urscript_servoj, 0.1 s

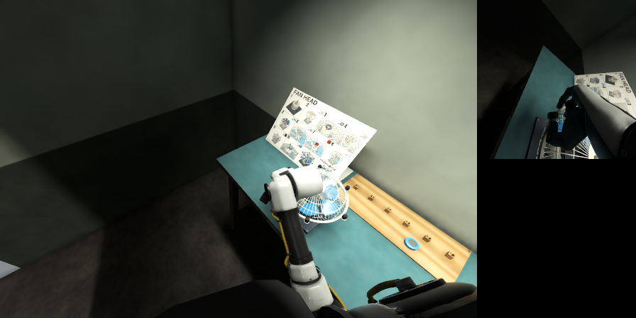R joints 1 4 124 -3 -88 -9, 411 -273 125, 0 -20 -98, 100 8 -2, 17, tips 17 25 107, 18 68 108, 7 44 65, -10 42 57, -22 40 53. Torso joints 430. Base. Head -15 46. Camera 70 -24 708, 67 -18 -72, -26 -97 0
servoj([0.0162, 0.0662, 2.1644, -0.0569, -1.5372, -0.1503])
rq_move(211)
set_thumb([0.017, 0.025, 0.107])
set_index([0.018, 0.068, 0.108])
set_middle([0.007, 0.044, 0.065])
set_ring([-0.010, 0.042, 0.057])
set_little([-0.022, 0.040, 0.053])
set_torso([0.430])
set_base([0.000, 0.000, 0.0000])
set_head([-0.2622, 0.8019])

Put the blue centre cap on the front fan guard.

servoj([0.0430, 0.0736, 2.1897, -0.0364, -1.6032, -0.1312])
rq_move(171)
set_thumb([0.016, 0.015, 0.108])
set_index([0.016, 0.080, 0.109])
set_middle([0.007, 0.044, 0.071])
set_ring([-0.010, 0.039, 0.061])
set_little([-0.021, 0.039, 0.059])
set_base([0.000, 0.000, -0.0003])
set_head([-0.2608, 0.8020])
